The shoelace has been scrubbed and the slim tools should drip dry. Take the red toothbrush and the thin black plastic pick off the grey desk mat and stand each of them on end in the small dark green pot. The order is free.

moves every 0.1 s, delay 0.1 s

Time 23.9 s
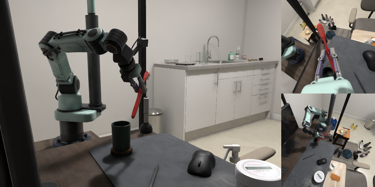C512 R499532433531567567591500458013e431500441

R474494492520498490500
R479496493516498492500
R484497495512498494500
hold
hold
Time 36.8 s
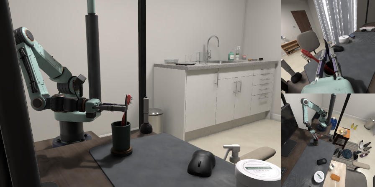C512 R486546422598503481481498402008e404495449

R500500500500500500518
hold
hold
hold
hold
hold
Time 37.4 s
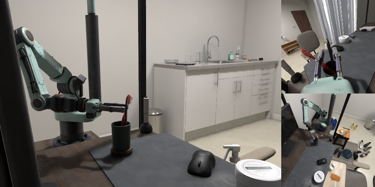C512 R486546422598503481481498402027e404495449

R499500500
R496500501
R491499502
R482499504
R474497505500500500540
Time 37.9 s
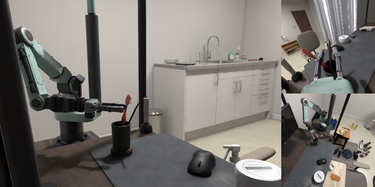C512 R485546423598503481481498402027e404495449

R466493507500500500540
R461489507500500500540
R458484508500500500540e476486529
R459481508500500500540e477486532
R465482507500500500527e480488529
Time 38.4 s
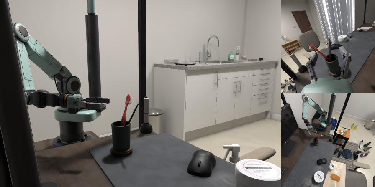C512 R470542425598503481481498402074e397491457

R475487506e486492522
R485492504
hold
hold
hold
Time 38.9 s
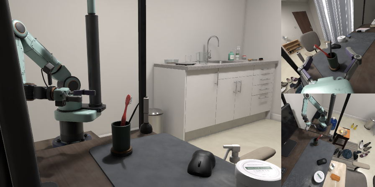C512 R462537427598504481481498402092e391487465

hold
hold
hold
hold
hold
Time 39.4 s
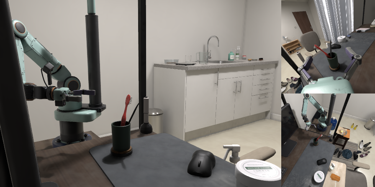C512 R462537427598503481481498402092e391487466

hold
hold
hold
hold
hold
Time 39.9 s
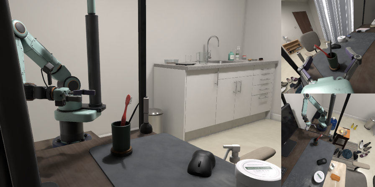C512 R462537427598503481481498402092e391487466

done
